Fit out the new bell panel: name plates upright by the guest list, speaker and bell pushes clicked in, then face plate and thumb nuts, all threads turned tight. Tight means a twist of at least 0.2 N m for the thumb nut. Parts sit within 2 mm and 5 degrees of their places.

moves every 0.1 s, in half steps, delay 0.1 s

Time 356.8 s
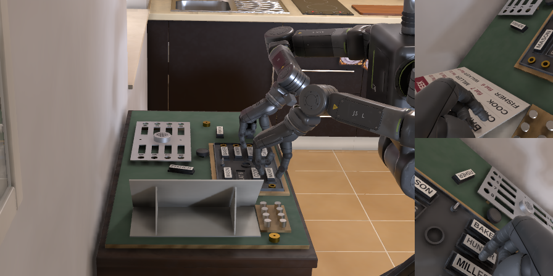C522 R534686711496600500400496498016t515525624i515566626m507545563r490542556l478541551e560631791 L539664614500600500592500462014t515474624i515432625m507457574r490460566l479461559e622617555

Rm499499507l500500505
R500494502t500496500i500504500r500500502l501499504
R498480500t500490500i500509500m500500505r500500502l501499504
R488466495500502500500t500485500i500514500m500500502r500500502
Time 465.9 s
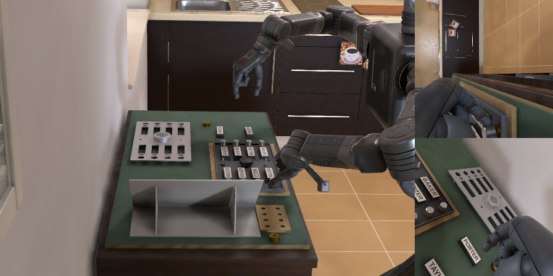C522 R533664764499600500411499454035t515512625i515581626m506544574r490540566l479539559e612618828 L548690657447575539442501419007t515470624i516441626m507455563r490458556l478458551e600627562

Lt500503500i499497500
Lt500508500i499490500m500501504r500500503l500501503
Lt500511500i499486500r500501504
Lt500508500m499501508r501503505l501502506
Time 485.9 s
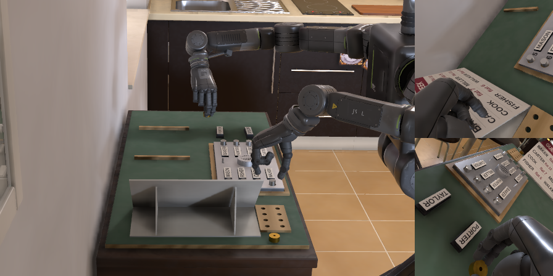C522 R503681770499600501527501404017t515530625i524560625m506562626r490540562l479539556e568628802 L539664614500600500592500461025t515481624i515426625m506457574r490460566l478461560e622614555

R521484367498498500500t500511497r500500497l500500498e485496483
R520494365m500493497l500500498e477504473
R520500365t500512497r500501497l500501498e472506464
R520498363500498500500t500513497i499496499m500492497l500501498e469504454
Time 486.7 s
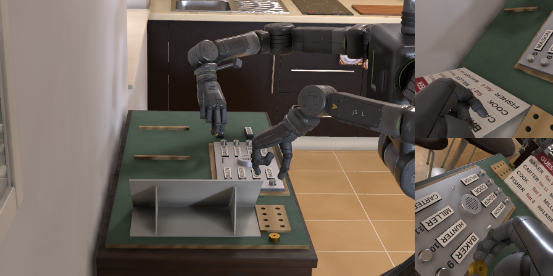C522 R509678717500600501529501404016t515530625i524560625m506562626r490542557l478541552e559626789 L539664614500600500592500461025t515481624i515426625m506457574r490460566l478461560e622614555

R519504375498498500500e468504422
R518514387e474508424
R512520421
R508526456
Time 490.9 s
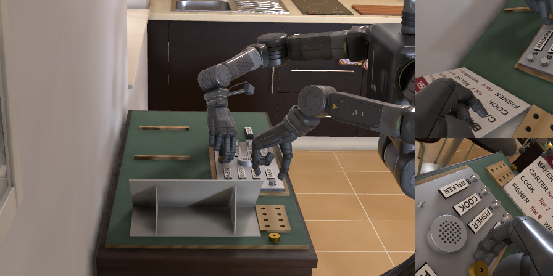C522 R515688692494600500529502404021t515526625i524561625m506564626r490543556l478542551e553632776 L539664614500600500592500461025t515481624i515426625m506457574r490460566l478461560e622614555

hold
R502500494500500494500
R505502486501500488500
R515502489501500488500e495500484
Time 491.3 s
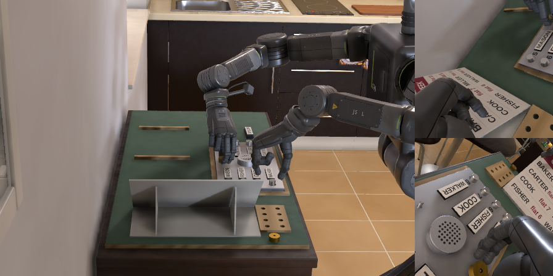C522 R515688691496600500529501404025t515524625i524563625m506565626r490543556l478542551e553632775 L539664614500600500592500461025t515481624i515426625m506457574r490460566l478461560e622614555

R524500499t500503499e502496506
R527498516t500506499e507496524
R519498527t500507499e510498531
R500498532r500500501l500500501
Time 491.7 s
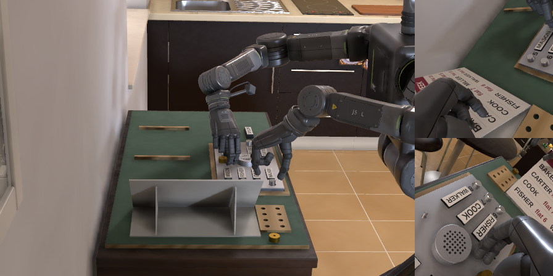C522 R519688691500600500529500404024t515525625i524563625m506565626r490543556l478542551e553632775 L539664614500600500592500461025t515481624i515426625m506457574r490460566l478461560e622614555

R482498527t500502500i500501500r500499502l501498503
R461498512r500498506l501497504
R448498493m500498499l501498505
R451500481m499493498r500499504
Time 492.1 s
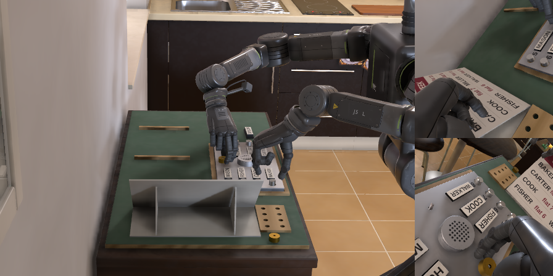C522 R515688695500600500530500405026t515528625i524564625m507572628r490541560l479540554e554632777 L539664614500600500592500461025t515481624i515426625m506457574r490460566l478461560e622614555

R469500476m499491497l500500502
R495500476i498494499m500497499r500500502l500500501
R517498479i499494499m500500499r500500501
R540498492t500501500i500499500m500501501r500500502l500500501e503494518
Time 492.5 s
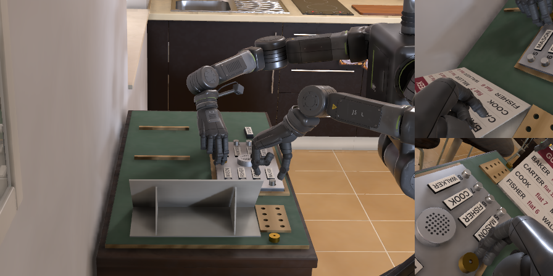C522 R510689690500600500529500404021t515528625i524564625m506563625r490541563l479539557e551632769 L538664614500600500592500461025t515481624i515426625m506457574r490460566l478461560e622614555

R556496509l500500502e510492541 L504496502500500500500
R549498525t504503499i500502500
R534498530t508508499
R504498530t506508498
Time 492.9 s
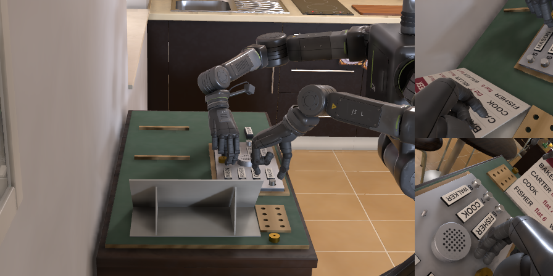C522 R518689692500600500529500404024t514526625i524564625m506564626r490541565l478539559e553631775 L539664614500600500592500461025t515481624i515426625m506457574r490460566l478461560e622614555

R483498525t501502500r500499501
R461498510
R448500495t498499501m500498499
R451500483t499499500
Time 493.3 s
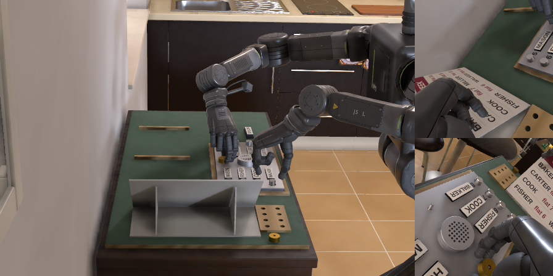C522 R515688694500600500530500405024t516530624i524565625m507571628r490540566l478539559e554632777 L539664614500600500592500461025t515481624i515426625m506457574r490460566l478461560e622614555

R469500476m499492497
R495498476i499494500m500497499
R519498477i499495500m500499500e496494492
R542498492i500499500m500501500e503492518
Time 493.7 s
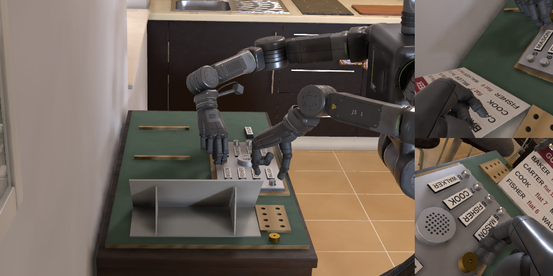C522 R510688690500600500529500404021t515529624i524565626m506564625r490540566l478539559e551633769 L538664614500600500592500461025t515481624i515426625m506457574r490460566l478461560e622614555

R554498509e510494541
R549498525t504504500m500501500
R534498530t508508499
R504496530t505509499
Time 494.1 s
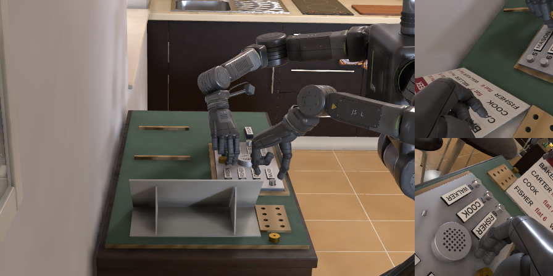C522 R518689692500600500529500404024t514526625i524564625m506565625r490540566l478539559e553631775 L539664614500600500592500461025t515481624i515426625m506457574r490460566l478461560e622614555

R483498525t501502500
R461498510t499499500
R448498495
R451500483m499494499
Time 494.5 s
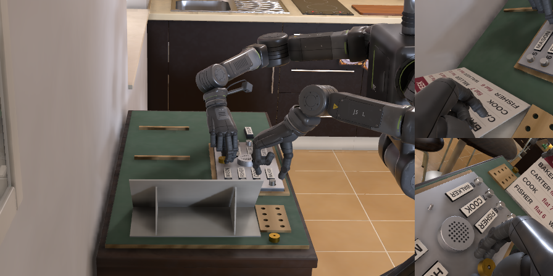C522 R515688694500600500530500405024t516530624i524565625m507571627r490540566l478539559e553632777 L539664614500600500592500461025t515481624i515426625m506457574r490460566l478461560e622614555

R469500476m499492498
R495500474i498494499
R517498477i499495499m500499500e498494492
R540498492i500499500m500501500e505492518
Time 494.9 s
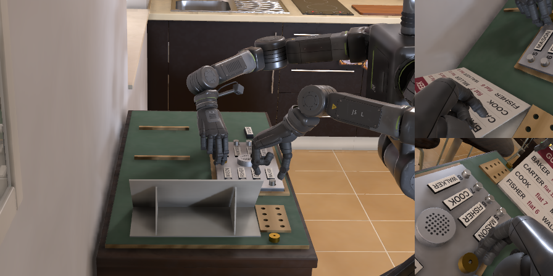C522 R510689690500600500529500404021t515529624i523565625m506564625r490540566l478539559e551632769 L538664614500600500592500461025t515481624i515426625m506457574r490460566l478461560e622614555

R555496511e510492541
R551498525t504503500
R534498530t508508500
R504498530t505508499
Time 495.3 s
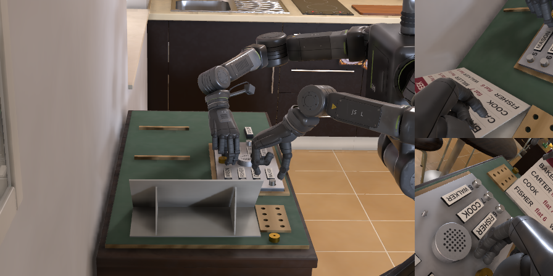C522 R518688692500600500529500404024t514526625i524564625m506565625r490540566l478539559e553631775 L539664614500600500592500461025t515481624i515426625m506457574r490460566l478461560e622614555

R482500527t501502500
R459498510
R448498495
R454500493t499499500m499493499
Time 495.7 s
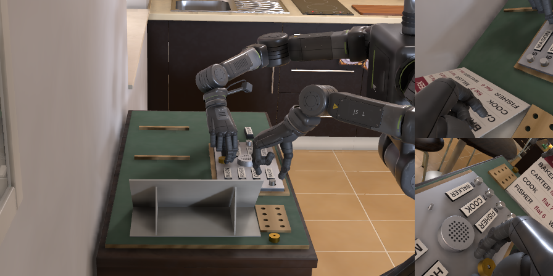C522 R515688694500600500530500405024t516530624i524564626m507572627r490540566l478539559e553632777 L539664614500600500592500461025t515481624i515426625m506457574r490460566l478461560e622614555

Rm499492498
hold
Ri498491498m500500499
Ri498489497m500501500
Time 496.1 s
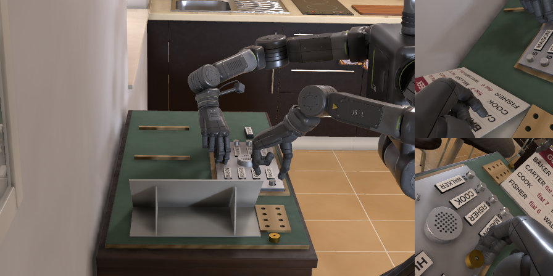C522 R511688693501600500530499404024t515529624i525572627m506563625r490540566l478539559e552632772 L539664614500600500592500461025t515481624i515426625m506457574r490460566l478461560e622614555

R494500500i497488497
R491500487i497486497
R493498480i497486497
R507498476i499488497
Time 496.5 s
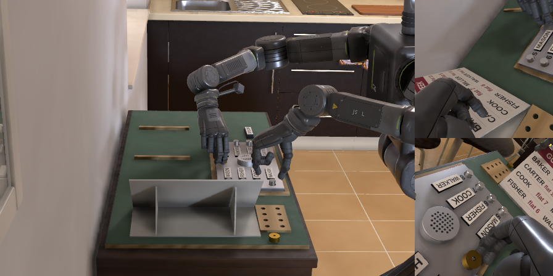C522 R510688691500600500529500404021t515529624i523566625m506564625r490540566l478539559e552632771 L539664614500600500592500461025t515481624i515426625m506457574r490460566l478461560e622614555

R529498486e500492506
R550498501e506492530
R553496519i501505502e512494545
R542498528t506506499i501508502e514500543
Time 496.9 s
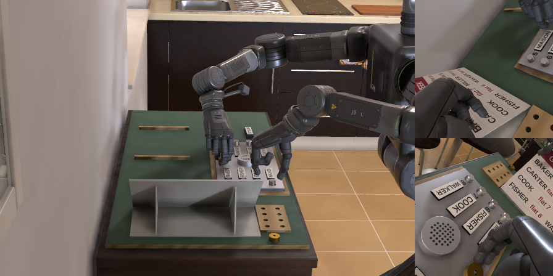C522 R515689690499600500529500404023t509522625i523556623m506564625r490540566l478539559e551631771 L538664614500600500592500461025t515481624i515426625m506457574r490460566l478461560e622614555

R520498529t507509499i501507502e510500531
R494498530t503504500
R471498518t500501500
R452498501t499499500
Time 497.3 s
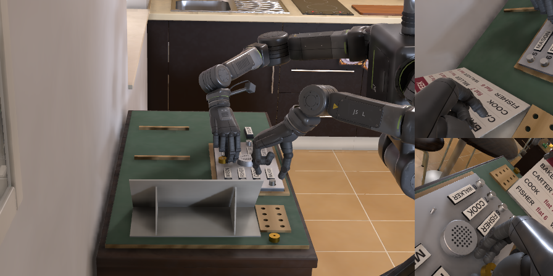C522 R518688695500600500529500404021t516530624i524564625m506567626r490540566l478539559e554631778 L539664614500600500592500461025t515481624i515426625m506457574r490460566l478461560e622614555

R447500487t499499500
R459502478m499492498
R481500475m500494499
R507498476i499494499m500499500
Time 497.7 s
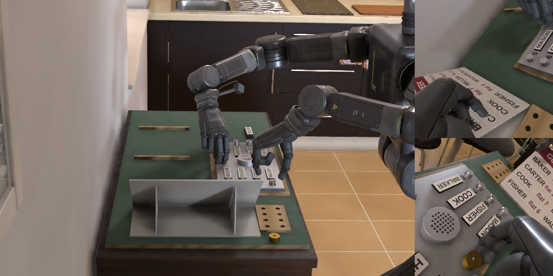C522 R510689691500600500529500404022t515529624i524568626m506565625r490540566l478539559e551632771 L539664614500600500592500461025t515481624i515426625m506457574r490460566l478461560e622614555

R531496486
R550496501i499500500e508492531
R553498517i500501500m500501500e512494543
R544498529e514494545
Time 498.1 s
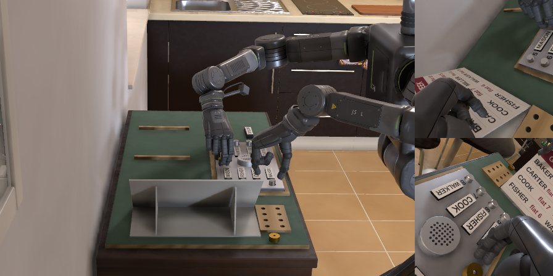C522 R514688690499600500529500404027t508523625i523564625m506564625r490540566l478539559e552632771 L538664614500600500592500461025t515481624i515426625m506457574r490460566l478461560e622614555

R522498531t508509499
R492496530t503505499
R471500518t500501500
R452500501
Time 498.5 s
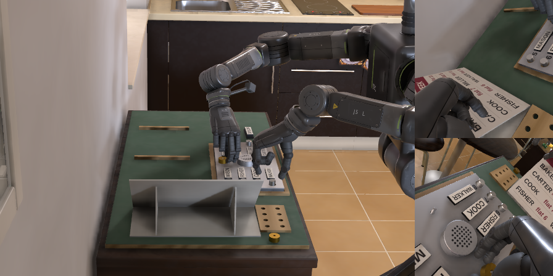C522 R518688695500600500529500404021t516530624i524565625m506567626r490540566l478539559e554631778 L539664614500600500592500461025t515481624i515426625m506457574r490460566l478461560e622614555

R447500489
R461500478m499492498
R481500475i499495499m500494498
R507498476i498493499m500499500
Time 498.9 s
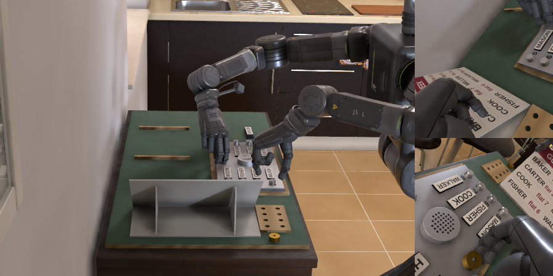C522 R510688692501600500529500404024t515529624i525570626m506565625r490540566l478539559e552632771 L539664614500600500592500461025t515481624i515426625m506457574r490460566l478461560e622614555

R531498486i499498499
R550498501e506492530
R553498517i500501500m500501500
R542498528t507504500
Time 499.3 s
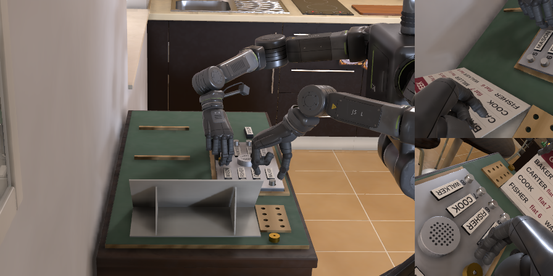C522 R514688690499600500529500404026t508523625i523564625m506564625r490540566l478539559e552632771 L538664614500600500592500461025t515481624i515426625m506457574r490460566l478461560e622614555

R520498529t509509499
R494498530t503505499 L502498500
R473498519t500501500
R454498503
